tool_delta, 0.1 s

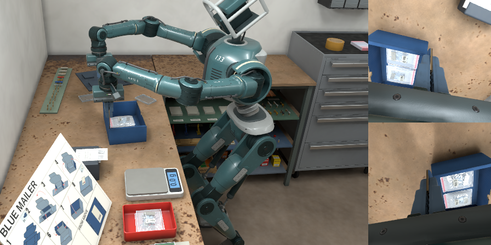R -330 741 1635, 4 99 -10, 96 -1 27, 2. L -243 741 1328, -2 99 12, -96 1 -28, 2. Base. Camera 913, 3 50 87, 100 -6 0

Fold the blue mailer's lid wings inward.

R499507500502500514498 L499492500498501486498 B500500500
